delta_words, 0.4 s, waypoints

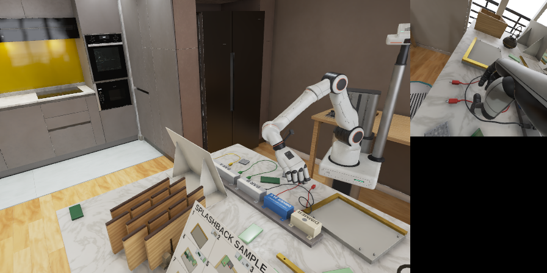R 444 737 1088, 24 97 10, 39 -1 -92, 13, tips 24 42 155, 25 91 156, 9 62 105, -14 57 94, -30 55 85. Base. Camera 795, -2 40 92, 100 4 0

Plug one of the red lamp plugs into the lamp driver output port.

R right 9 down 12 away 45 tipaway 4 ccw 23 tipright 4 open 1t500500500i500500500m500501500r500500499l500500500 B500500500
